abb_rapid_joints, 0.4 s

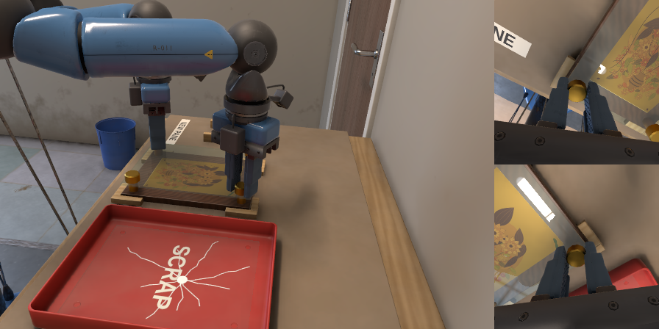R joints -17 26 65 0 -91 133, 569 -70 63, 0 0 -100, 90 -44 0, 24. L joints -26 -3 104 0 -101 -133, 381 69 63, 0 0 -100, 36 -93 0, 23. Torso joints 803. Base. Camera 622 -622 401, -7 88 -47, 99 11 5
T_ROB_R: MoveAbsJ [-16.5,26.0,65.1,0.2,-91.2,132.6], vmax, fine, tool0;
T_ROB_R: g_MoveTo 23.5;
T_ROB_L: MoveAbsJ [-25.9,-3.3,104.2,0.1,-100.9,-132.8], vmax, fine, tool0;
T_ROB_L: g_MoveTo 23.4;
Set_torso [802.8];
Set_base [0.0,0.0,0.0];

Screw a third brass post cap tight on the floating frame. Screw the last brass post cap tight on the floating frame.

T_ROB_R: MoveAbsJ [-16.5,26.0,65.2,0.2,-91.2,152.2], vmax, fine, tool0;
T_ROB_R: g_MoveTo 38.5;
T_ROB_L: MoveAbsJ [-25.7,-3.3,104.3,0.1,-101.2,-152.7], vmax, fine, tool0;
T_ROB_L: g_MoveTo 38.4;
Set_base [0.0,0.1,0.0];
